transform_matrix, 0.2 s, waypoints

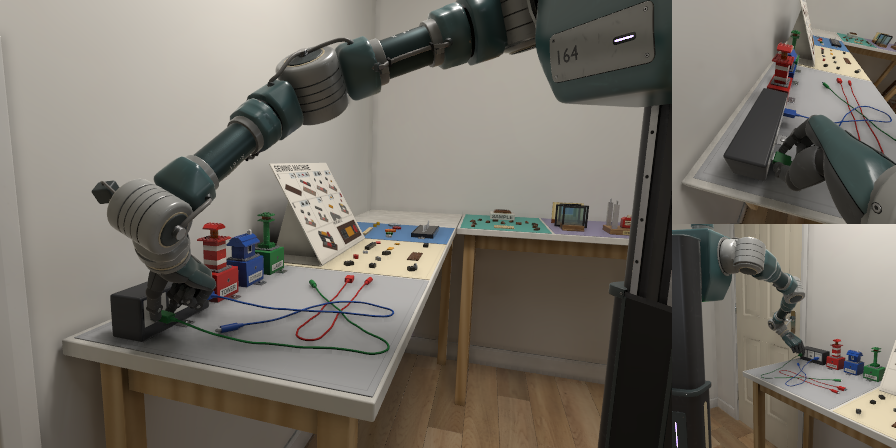R 608 -255 44, 35 -30 -89, -66 -75 -1, 5, tips 14 34 123, 16 62 126, 6 45 63, -10 43 56, -22 41 51. Base. Camera 524 428 281, -27 -95 -15, -96 27 1
matrix: 0.665 -0.659 0.352 0.608 -0.589 -0.752 -0.296 -0.255 0.460 -0.010 -0.888 0.044; gripper: 0.005; thumb: 0.014 0.034 0.123; index: 0.016 0.062 0.126; middle: 0.006 0.045 0.063; ring: -0.010 0.043 0.056; little: -0.022 0.041 0.051
base: 0.000 0.000 0.000

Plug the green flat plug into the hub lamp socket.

matrix: 0.670 -0.652 0.355 0.607 -0.579 -0.758 -0.299 -0.255 0.464 -0.005 -0.886 0.043; gripper: 0.006; thumb: 0.014 0.032 0.123; index: 0.016 0.063 0.126; ring: -0.010 0.042 0.056; little: -0.021 0.041 0.051
